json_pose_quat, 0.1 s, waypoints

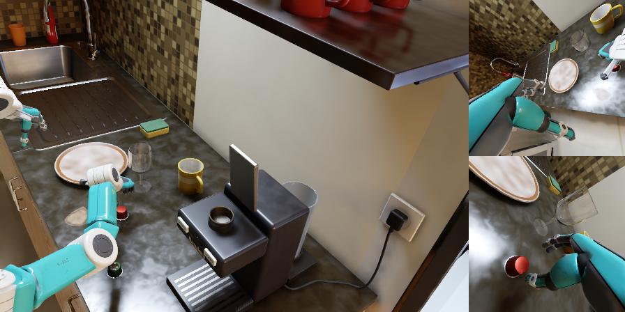R 512 -176 70, 5 -1 -100, 99 -16 5, 42, tips 10 5 82, 16 57 83, 4 57 83, -6 26 44, -14 26 39. L 415 -21 303, 0 0 -100, -100 0 0, 63, tips 10 8 81, 14 -69 82, 3 -70 83, -8 -70 80, -19 -69 68. Camera -253 -504 818, 82 4 -58, 13 -98 12
{"right": {"position": [0.512, -0.176, 0.070], "rotation": [0.020, 0.762, 0.646, 0.016], "gripper": 0.042, "thumb": [0.010, 0.005, 0.082], "index": [0.016, 0.057, 0.083], "middle": [0.004, 0.057, 0.083], "ring": [-0.006, 0.026, 0.044], "little": [-0.014, 0.026, 0.039]}, "left": {"position": [0.415, -0.021, 0.303], "rotation": [0.000, -0.707, 0.707, 0.001], "gripper": 0.063, "thumb": [0.010, 0.008, 0.081], "index": [0.014, -0.069, 0.082], "middle": [0.003, -0.070, 0.083], "ring": [-0.008, -0.070, 0.080], "little": [-0.019, -0.069, 0.068]}}

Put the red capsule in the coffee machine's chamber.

{"right": {"position": [0.511, -0.175, 0.071], "rotation": [0.025, 0.762, 0.647, 0.017], "thumb": [0.009, 0.005, 0.082], "middle": [0.004, 0.056, 0.083]}}
